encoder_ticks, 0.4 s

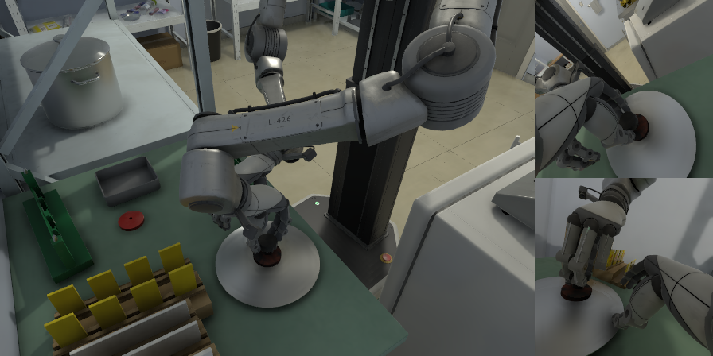R joints 18 0 -65 65 -60 -47 115, 558 160 886, 48 34 -81, 87 -7 48, 61, tips 12 13 134, 25 90 136, 6 89 135, -11 90 131. L joints 52 38 -69 75 96 -96 -128, 553 247 910, 0 0 -100, 99 14 0, 32, tips 14 -21 134, 26 -71 135, 7 -68 136, -11 -44 71. Torso joints 930. Base. Camera 841 613 1476, -46 -59 -66, -78 62 0
2257,2043,1313,2790,1361,1510,3354,61,12,13,134,25,90,136,6,89,135,-11,90,131,2644,2482,1265,2899,3139,955,586,32,14,-21,134,26,-71,135,7,-68,136,-11,-44,71,930,0,0,2048

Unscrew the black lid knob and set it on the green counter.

2258,2043,1310,2780,1351,1510,3367,69,12,4,134,25,90,136,6,89,135,-11,90,131,2533,2588,1386,2996,3199,1220,1032,13,16,-50,127,23,-56,131,6,-56,130,-11,-44,66,931,0,0,2048
